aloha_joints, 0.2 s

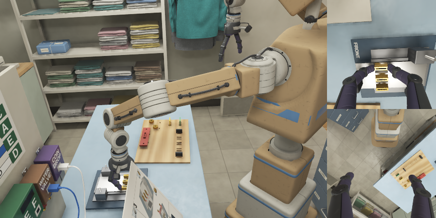R joints 133 -2 -100 84 -84 43 85, 343 -50 393, 0 0 -100, 0 100 0, 126, tips 0 -74 146, 0 74 147. L joints 85 65 -123 66 -54 12 -37, 331 591 43, 0 0 -100, 67 74 0, 26, tips 0 21 146, 0 -22 146. Torso joints 573. Base. Camera -311 919 780, 66 -56 -50, -67 -74 -5
[1.488, 1.140, -2.149, 1.148, -0.941, 0.216, -0.644, 0.21, 0.000, 0.021, 0.146, 0.000, -0.022, 0.146, 2.317, -0.035, -1.738, 1.475, -1.460, 0.752, 1.489, 1.00, 0.000, -0.074, 0.146, 0.000, 0.074, 0.147, 0.573, 0.000, 0.000, 0.000]

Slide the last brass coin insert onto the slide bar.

[1.486, 1.140, -2.149, 1.147, -0.938, 0.215, -0.643, 0.22, 0.000, 0.023, 0.146, 0.000, -0.024, 0.146, 2.318, -0.035, -1.738, 1.474, -1.460, 0.752, 1.488, 1.00, 0.000, -0.074, 0.146, 0.000, 0.074, 0.147, 0.573, 0.000, 0.000, 0.000]
